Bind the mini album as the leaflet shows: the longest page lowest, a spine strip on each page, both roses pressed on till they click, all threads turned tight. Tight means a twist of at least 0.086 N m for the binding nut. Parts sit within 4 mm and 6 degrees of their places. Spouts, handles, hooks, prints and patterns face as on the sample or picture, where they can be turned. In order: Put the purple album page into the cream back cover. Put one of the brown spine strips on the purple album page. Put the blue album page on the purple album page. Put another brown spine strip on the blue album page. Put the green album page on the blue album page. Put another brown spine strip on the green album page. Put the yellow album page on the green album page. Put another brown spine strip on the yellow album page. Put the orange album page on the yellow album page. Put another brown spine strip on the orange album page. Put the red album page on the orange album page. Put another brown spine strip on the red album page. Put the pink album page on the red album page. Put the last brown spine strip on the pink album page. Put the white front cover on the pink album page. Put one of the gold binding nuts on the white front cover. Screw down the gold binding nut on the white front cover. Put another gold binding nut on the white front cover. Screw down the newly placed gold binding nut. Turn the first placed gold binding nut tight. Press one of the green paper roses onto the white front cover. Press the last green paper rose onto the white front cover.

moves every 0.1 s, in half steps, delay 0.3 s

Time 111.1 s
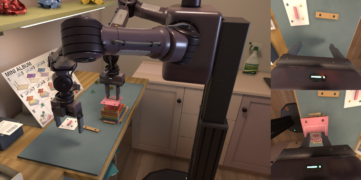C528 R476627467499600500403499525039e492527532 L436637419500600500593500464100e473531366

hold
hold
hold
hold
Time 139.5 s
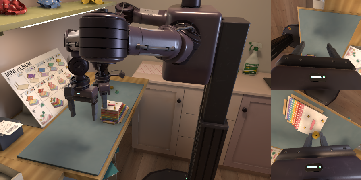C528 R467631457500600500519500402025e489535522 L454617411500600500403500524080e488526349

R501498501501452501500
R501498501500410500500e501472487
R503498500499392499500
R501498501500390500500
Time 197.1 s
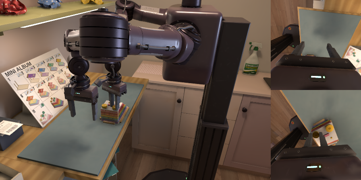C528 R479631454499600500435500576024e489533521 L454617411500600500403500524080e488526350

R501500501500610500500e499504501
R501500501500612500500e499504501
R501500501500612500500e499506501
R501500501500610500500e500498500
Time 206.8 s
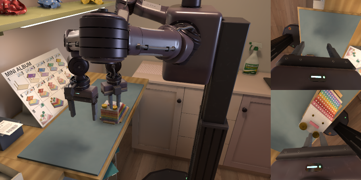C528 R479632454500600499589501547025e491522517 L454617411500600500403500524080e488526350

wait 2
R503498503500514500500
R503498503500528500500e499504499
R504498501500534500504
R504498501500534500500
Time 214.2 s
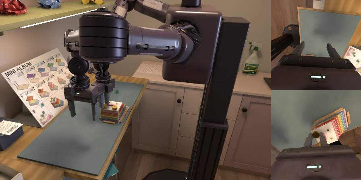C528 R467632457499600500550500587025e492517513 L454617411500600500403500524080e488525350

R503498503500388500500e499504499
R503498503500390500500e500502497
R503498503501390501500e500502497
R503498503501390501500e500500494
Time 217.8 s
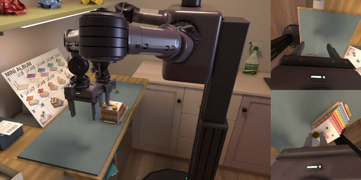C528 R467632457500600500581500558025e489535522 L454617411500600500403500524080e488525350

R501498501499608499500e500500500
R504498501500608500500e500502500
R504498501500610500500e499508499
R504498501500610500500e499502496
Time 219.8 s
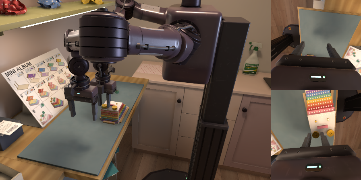C528 R467632457500600500598500480033e490528519 L454617411500600500403500524080e488525350

R503498503500398500500
R503498503500398500500e507478484
R501498501499398501500e503494494
R501498501499398501500e499504499
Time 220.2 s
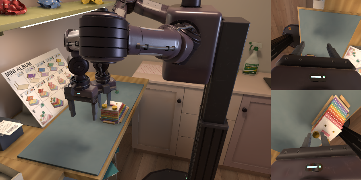C528 R467632457500600500577500563033e492518513 L454617411500600500403500524080e488525350

R501498501500398500500e499502499
R504498501500398500500e499502496
R504498501501404501488e499504499
R501498501501442501500
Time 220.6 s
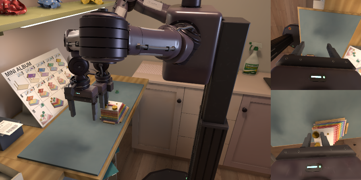C528 R467631457500600500520500598033e493517513 L454617411500600500403500524080e488526350

R501500501500480500500
hold
hold
R503498503
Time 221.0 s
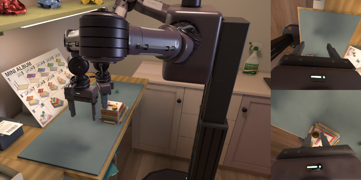C528 R467632457500600500465500594033e492517513 L454617411500600500403500524080e488525350

hold
R503498503500500500494
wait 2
R503498503499546501500
R504498501499592501500
R504498501499606499500
R503498500499606499500
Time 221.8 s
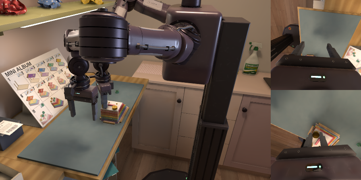C528 R467632457500600500465500594025e492517513 L454617411500600500403500524080e488525350

R501498501500608500500e493534513
R503498500500608500500
R503498500499608499500
R503500500499602499500e496532510
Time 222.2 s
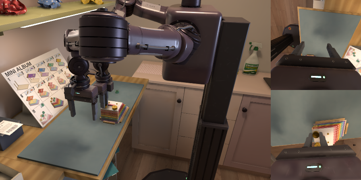C528 R467632457500600500538500593024e490525518 L454617411500600500403500524080e488525350

R503498500500576500500
R503498500500550500500
R503500500499538501500
R501498501499532501500
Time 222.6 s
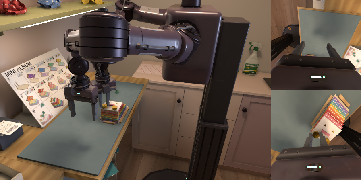C528 R467632457500600500595500530024e489532521 L454617411500600500403500524080e488525350

R501498501500524500500
R503498500500518500500
R503498500500514500500
R503498500500512500500
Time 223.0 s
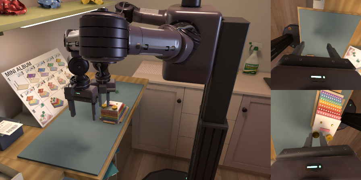C528 R467632457500600500600500504024e489535522 L454617411500600500403500524080e488525349

R503498500499512501500
R504498501499514501500
R503498503500522500500e500494497
R503498503500530500500e500486492
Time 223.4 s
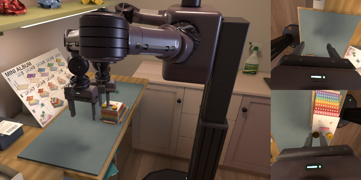C528 R467632457500600500600500495024e489535522 L454617411500600500403500524080e488525350

R504498501500526500500
R503498500500518500500
R503498503500514500500
R503498503499512499500
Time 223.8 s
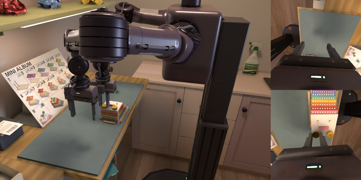C528 R467632457499600500598501478024e489534522 L454617411500600500403500524080e488525350

R504500501500512500500
R504498501500514500500
R504498501500524500500e500500497
R503500503500530500500e500496494
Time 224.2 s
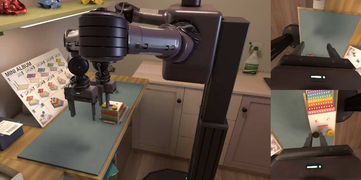C528 R467632457500600500595500469024e489535522 L454617411500600500403500524080e488525350

R504498501500520500500
R503498500
hold
hold
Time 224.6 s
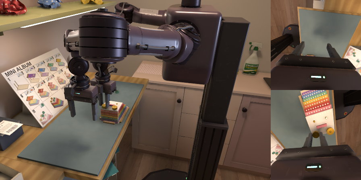C528 R467632457500600500589500455025e489534522 L454617411500600500403500524080e488526349

R503498500499514501500
R503498500499528501500e500504500
R504498501500534500500e500496497
R503498503500536500500e500490492
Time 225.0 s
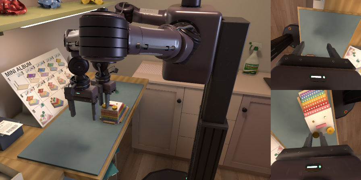C528 R467632457500600500587500451025e489535522 L454617411500600500403500524080e488525350

R503500500500534500500
R504500501500532500500
R504498501500520500500
hold
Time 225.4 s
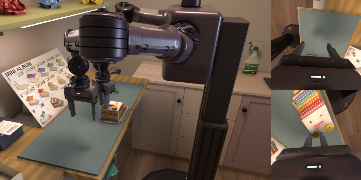C528 R467632457499600500572500431025e489534522 L454617411500600500403500524080e488525349

hold
R504498501500514500500
R504498501500528500500
R503500503497532500500e500508503
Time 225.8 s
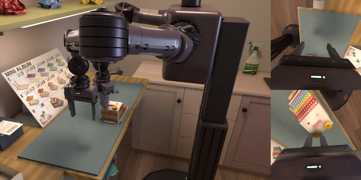C528 R467632457500600500563500423024e489535522 L454617411500600500403500524080e488525350

R501500501497532500500
R504500501500534500500
R504500501500534500500
R503500500500522500500
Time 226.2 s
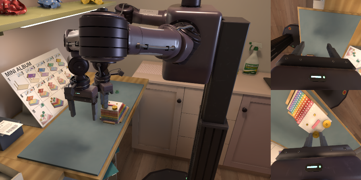C528 R467632457499600500550500413024e489536523 L454617411500600500403500524080e488525349

hold
hold
R503500500500500500510
R503500500500500500509
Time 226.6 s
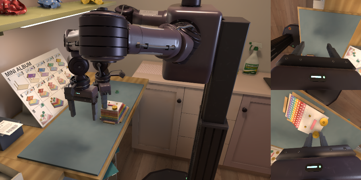C528 R467632457499600500530500405025e489538523 L454617411500600500403500524080e488525350

hold
hold
hold
R503498503
R503498503500494500500
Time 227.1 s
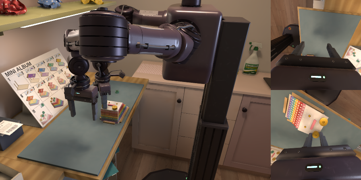C528 R467632457499600500530500405032e489538523 L454617411500600500403500524080e488525350

R503498503500456500500
R503498503500418500500e501472493
R501498501499402501500
R501498501500398500500
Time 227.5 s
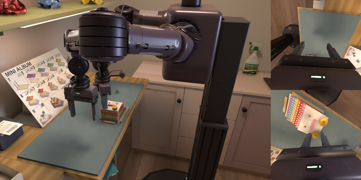C528 R467632457500600500536500407034e489538523 L454617411500600500403500524080e488525350

R503496503500396500500e503468483
R503498503500398500500
R501498501501398501500
R501498501500404500487
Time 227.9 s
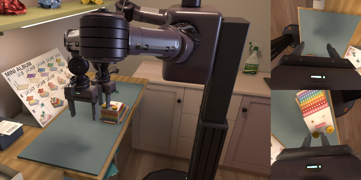C528 R467632457500600500590500457034e489532521 L454617411500600500403500524080e488526349

R503498503500442500500e504478490
R504498501499480501500
R503498500
hold
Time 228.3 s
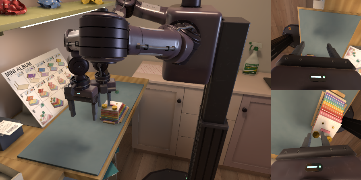C528 R467632457500600500596500529034e491524517 L454617411500600500403500524080e488525350

hold
R501500501500504500494
R501500501500516500500
R501500501500528500500
R501500501500534500500
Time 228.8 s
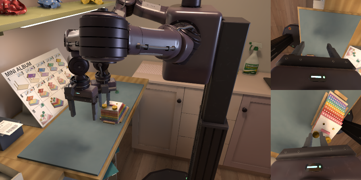C528 R467631457499600500595501531025e491523517 L454617411500600500403500524080e488525350

R501498501500536500500
R503498503500536500500
R503500500499532501500
R501500501500518500500
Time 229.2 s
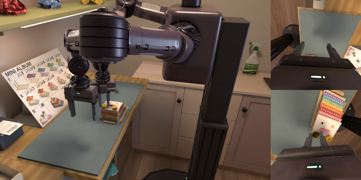C528 R467632457500600500599500514025e490525518 L454617411500600500403500524080e488525350

R503500503500506500500
hold
hold
R503498503500514500500
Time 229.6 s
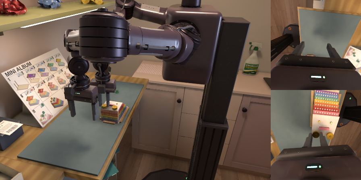C528 R467632457500600500600500493025e490528519 L454617411500600500403500524080e488525350

R503498503500528500500
R503498500500532500500
R503500500500534500500e499506499
R503500500500534500500
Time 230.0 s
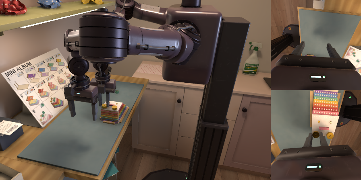C528 R467632457500600500599500485025e490529520 L454617411500600500403500524080e488525350

R503500500500530500500
R501500501500520500500
hold
hold
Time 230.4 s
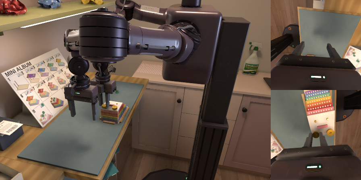C528 R467632457500600500592500461024e489530520 L454617411500600500403500524080e488525350

R503500503499538501500
R503500503500574500500
R504500501500584500500e497526503
R503500500500586500504
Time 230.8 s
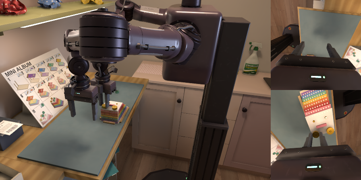C528 R467632457500600500590500456024e489531521 L454617411500600500403500524080e488525350

R503498500499586499500e499522507
R504498501499578499510e500504500
R503498500500550500509e500490494
hold
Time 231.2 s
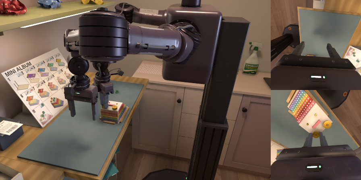C528 R466632457499600500549500413024e489536522 L454617411500600500403500524080e488525350

hold
R503500503499494501500
R503500503499456501500
R503498503500418500500
